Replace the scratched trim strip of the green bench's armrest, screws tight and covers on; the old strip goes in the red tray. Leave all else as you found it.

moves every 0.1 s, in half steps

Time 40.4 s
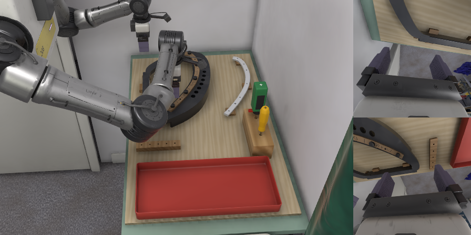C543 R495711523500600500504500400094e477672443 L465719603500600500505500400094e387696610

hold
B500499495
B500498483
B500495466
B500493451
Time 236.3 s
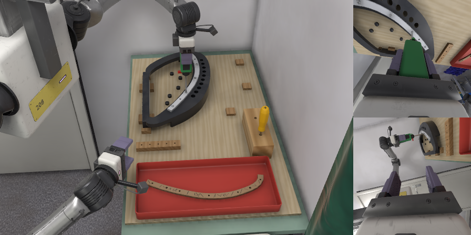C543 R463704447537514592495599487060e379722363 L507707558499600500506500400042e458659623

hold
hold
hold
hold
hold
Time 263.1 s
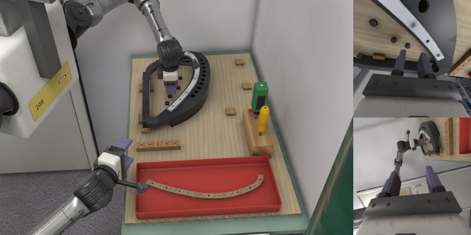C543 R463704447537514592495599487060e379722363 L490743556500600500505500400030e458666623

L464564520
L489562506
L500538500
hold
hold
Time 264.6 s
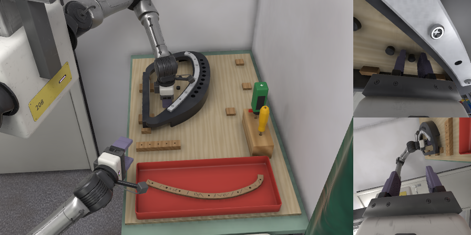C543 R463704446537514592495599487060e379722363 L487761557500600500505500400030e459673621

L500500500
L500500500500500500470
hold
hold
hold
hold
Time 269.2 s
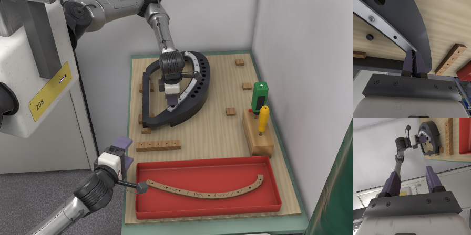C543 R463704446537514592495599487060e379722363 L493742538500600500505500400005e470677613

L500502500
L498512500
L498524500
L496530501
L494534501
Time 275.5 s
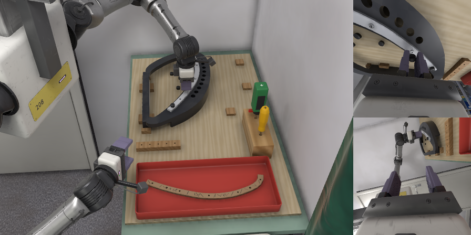C543 R463704446537514592495599487060e379722363 L507741558500600500505500400016e462668621

L498530500
L498528500
L498518500500500500510
L500510500500500500507
hold
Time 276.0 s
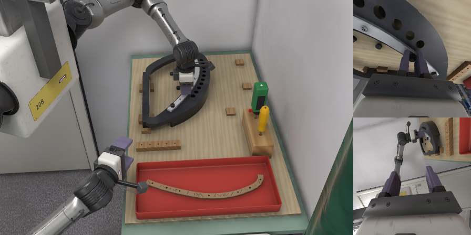C543 R463704447537514592495599487060e379722363 L506746558500600500505500400016e462670620

hold
L500504500
hold
hold
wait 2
L500484500
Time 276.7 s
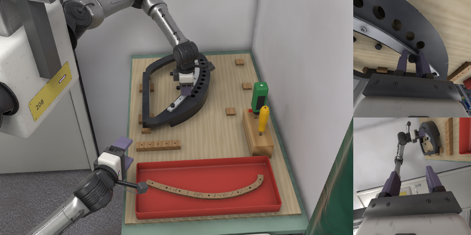C543 R463704446537514592495599487060e379722363 L506746558499600500505500400023e463670620

L500470500
L500478500
hold
hold
L500500500500500500485
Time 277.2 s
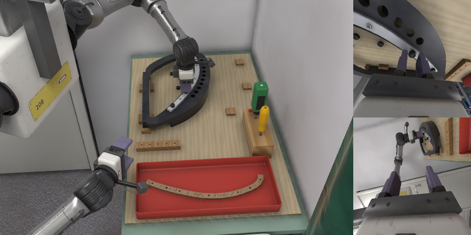C543 R463704446537514592495599487060e379722363 L506742558500600500505500400023e462668620

hold
hold
hold
hold
hold
L500502500
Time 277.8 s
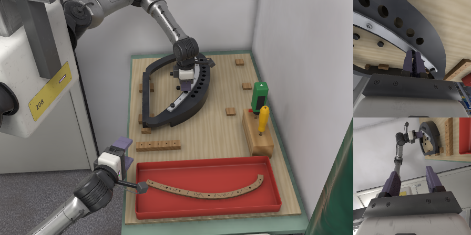C543 R463704446537514592495599487060e379722363 L506742558500600500505500400006e462668620

L498512500
L496524499
L494530499
L492534499
L492536499
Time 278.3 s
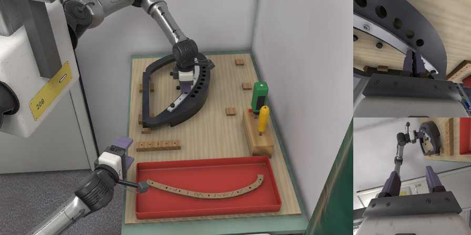C543 R463704447537514592495599487060e379721363 L506744558500600499505499400005e462669620

hold
L490536498
hold
hold
hold
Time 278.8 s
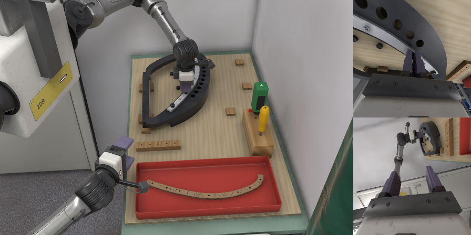C543 R463704447537514592495599487060e379722363 L507744558501600499505499400005e462669620

hold
L490526498
L492516499
L494506499
L493496503502500500524
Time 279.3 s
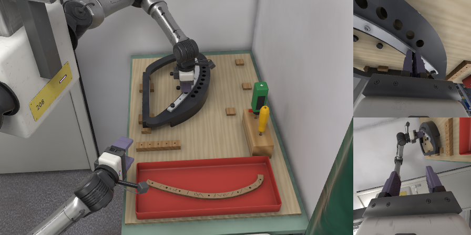C543 R463704446537514592495599487060e379722363 L507744558500600500505500400006e462669620

L490488521
L486484544500500500500
L480488572
L470498590
L469520588
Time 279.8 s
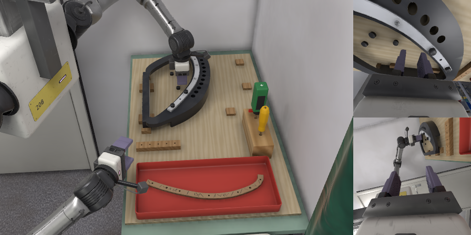C543 R463704446537514592495599487060e379722363 L502742572500600500505500400030e452659626

L476538569
L489552539
L498556512
L500538500
hold
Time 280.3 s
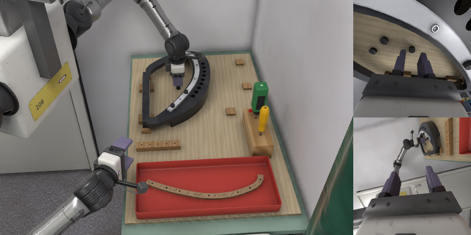C543 R463704446537514592495599487060e379722363 L498753582500600500505500400030e450659627

hold
hold
L500514500
L500528500
L500536500
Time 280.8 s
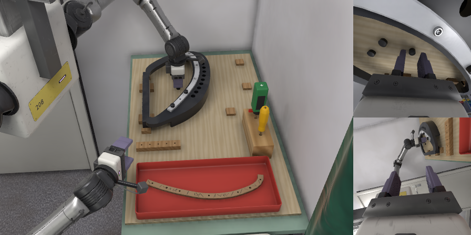C543 R463704446537514592495599487060e379722363 L498756582500600500505500400030e451661627

L502532500
L502518500
hold
hold
L500500500500500500470
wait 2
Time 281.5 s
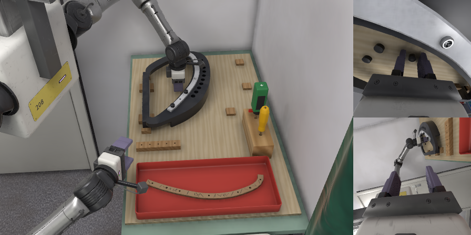C543 R463704446537514592495599487060e379722363 L499761582500600500505500400030e453663626

hold
hold
hold
hold
hold
L500476500
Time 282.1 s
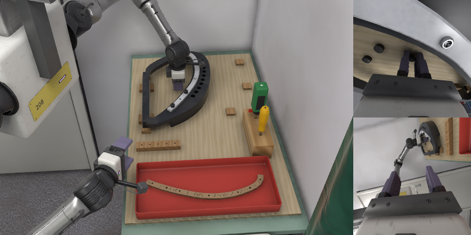C543 R463704446537514592495599487060e379722363 L499761582500600500505500400016e453663626

L500448500
L502424502
L506416501
L531424497
L560444492
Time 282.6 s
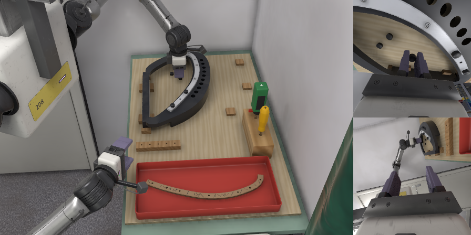C543 R463704447537514592495599487060e379722363 L501742582500600500505500400016e448655628

L575468488
L575488488
L548508492
L521520495
L504516499
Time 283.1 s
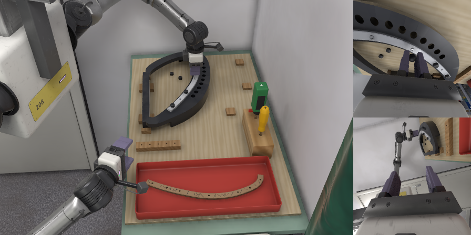C543 R463704446537514592495599487060e379722363 L516740580500600500505500400016e456662625

hold
hold
hold
L500516500
L502530500
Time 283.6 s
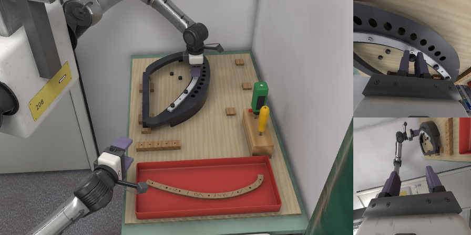C543 R463704446537514592495599487060e379722363 L516742580500600500505500400016e456663624

L502530500
L500520500500500500510
L500510500500500500507
hold
hold
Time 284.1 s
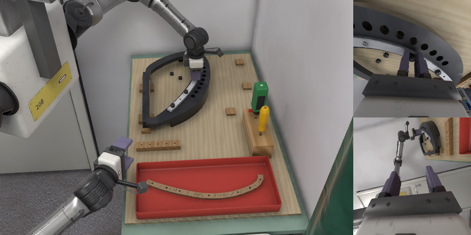C543 R463704446537514592495599487060e379722363 L517746580500600500505500400019e457665624

hold
hold
hold
hold
L498484500
L498470500
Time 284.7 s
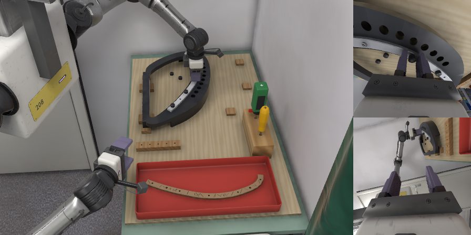C543 R463704446537514592495599487060e379722363 L516745579500600500505500400023e457665624

L500478500
hold
hold
L500500500500500500485
hold
hold
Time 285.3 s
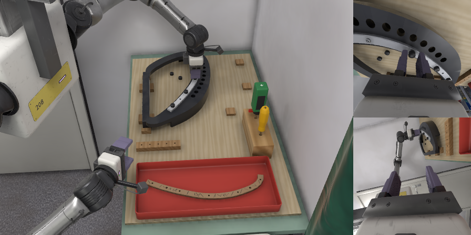C543 R463704446537514592495599487060e379722363 L516742579500600500505500400023e456663624

hold
hold
hold
hold
hold
L500502500
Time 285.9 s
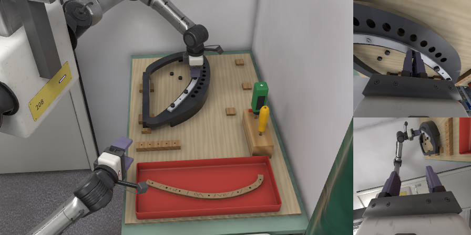C543 R463704446537514592495599487060e379722363 L516742579500600500505500400006e456663624

L500512500
L498524500
L494528497
L490536496
L490536496
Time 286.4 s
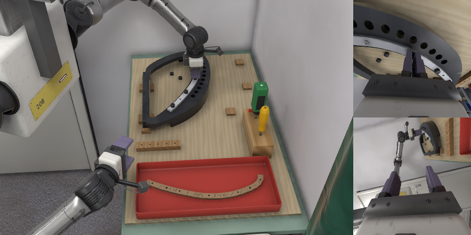C543 R463704447537514592495599487060e379721363 L517744579501600500505500400005e457664624

hold
hold
hold
hold
hold
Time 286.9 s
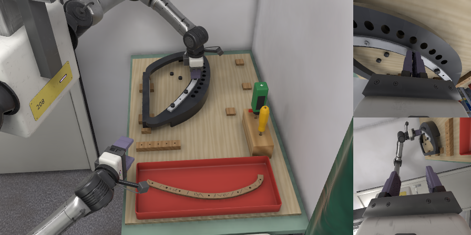C543 R463704447537514592495599487060e379722363 L517744580501600500505500400006e457664624

hold
hold
hold
hold
L487538496
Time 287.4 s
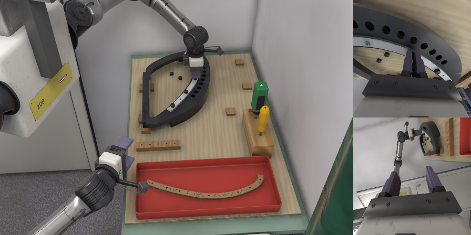C543 R463704447537514592495599487060e379722363 L517744580501600500505500400005e457664624

L489532496
L489524496
L490512496
L494502499
L491494507500500502524
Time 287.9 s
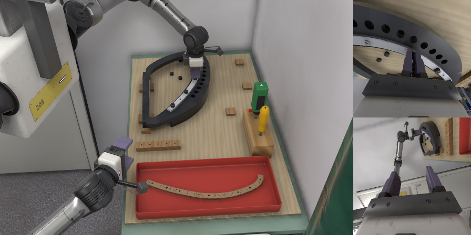C543 R463704446537514592495599487060e379722363 L516744580500600500505500400006e457664624

L480486523
L466484545
L448492566
L441508573e447450523
L446528566e459468515
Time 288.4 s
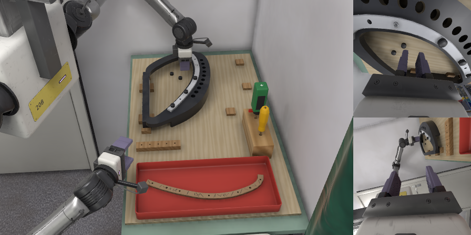C543 R463704447537514592495599487060e379722363 L504743595500600500505500400025e446653629

L464544547
L484556522
L495550505
L500526500
hold
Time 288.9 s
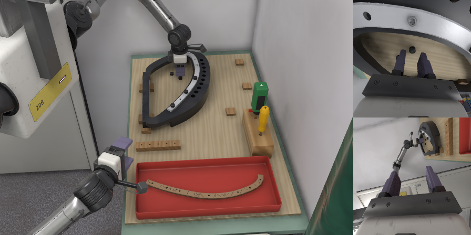C543 R463704446537514592495599487060e379722363 L501754599500600500505500400030e446654629

hold
hold
L500514498
L500528498
L500534498
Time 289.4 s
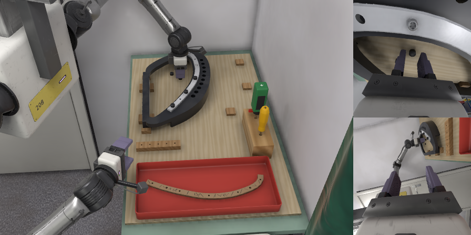C543 R463704446537514592495599487060e379722363 L501757599500600500505500400030e447656628

L502532498
L500520500
L500508500
hold
L500500500500500500470
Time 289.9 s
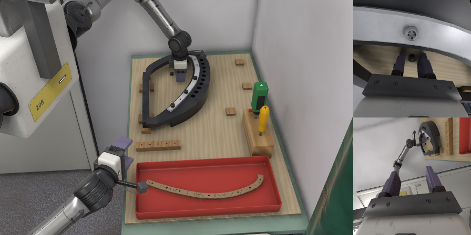C543 R463704446537514592495599487060e379722363 L501761599500600500505500400030e449659628

hold
hold
hold
hold
hold
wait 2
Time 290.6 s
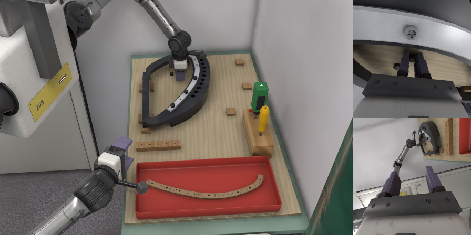C543 R463704446537514592495599487060e379722363 L501761599500600500505500400016e449659628

L500474500
L500446500
L502424502
L508414503
L533424510
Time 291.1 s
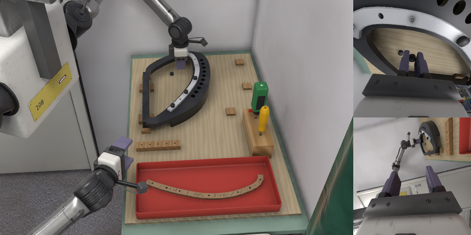C543 R463704446537514592495599487060e379722363 L503743599500600500505500400016e444651630

L560444514
L576470517
L574490517
L549508510
L522520504
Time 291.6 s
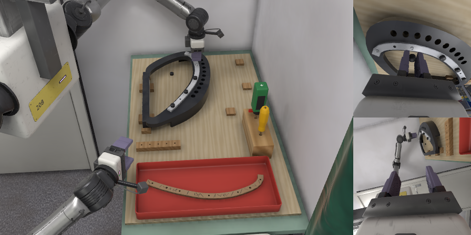C543 R463704446537514592495599487060e379722363 L519739603499600499505500400016e449656628

L504516501
L500506500
hold
hold
L500516500
